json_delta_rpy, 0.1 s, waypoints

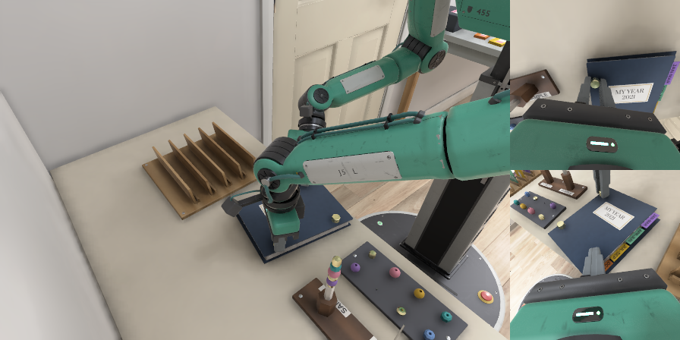R 386 -232 40, 65 52 -56, 62 -78 0, 0. L 557 -145 41, 0 0 -100, -49 -87 0, 17. Base. Camera 851 151 617, -46 -58 -67, -77 64 -2

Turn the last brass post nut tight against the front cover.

{"right": {"position": {"x": -0.4, "y": 0.1, "z": -3.9}, "rotation": {"roll": -0.2, "pitch": 0.8, "yaw": 0.3}}, "left": {"position": {"x": 0.7, "y": -0.2, "z": 0.6}, "rotation": {"roll": -0.2, "pitch": 0.2, "yaw": -27.4}, "grip": 0.11}, "base": {"forward": -0.1, "left": 0.1, "turn_left": 0.0}}
